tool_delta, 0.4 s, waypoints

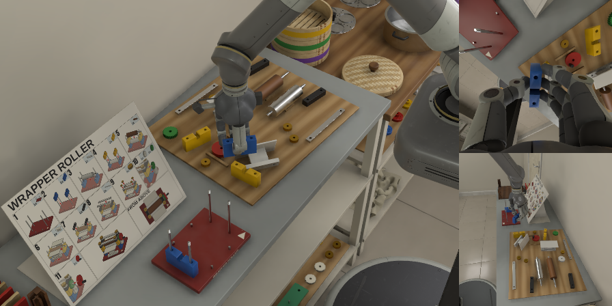R -4 1222 1233, 0 100 0, -18 0 98, 14, tips 0 -21 175, 30 17 178, 0 17 178, -30 17 178. Base. Camera 1397, -1 71 70, 100 2 0

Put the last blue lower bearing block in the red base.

R542410480500500563486t500523490i500489496m500486495r500488496
